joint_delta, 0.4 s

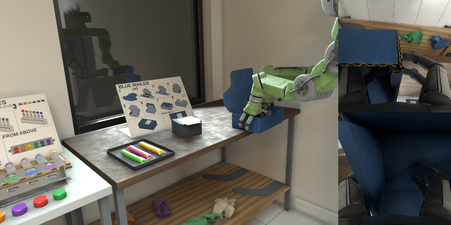R joints -1 4 50 35 35 -106 -59, 563 -183 17, 4 2 -100, -7 100 2, 85, tips 18 -51 146, 18 50 146, -18 50 147, -18 -50 147. L joints -24 -6 45 55 23 -98 -32, 529 29 13, 25 2 -97, -6 100 1, 26, tips 18 21 131, 18 -21 131, -18 -21 130, -18 21 131. Torso joints 717. Base. Camera -193 1085 426, 77 -59 -24, -62 -78 -7

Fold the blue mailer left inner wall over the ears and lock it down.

R485495480505455528502485t500500500i500493504m500500500r500500500 L500500508501506487504501t500500500i500499500m500500500r500500500 T499 B500500500
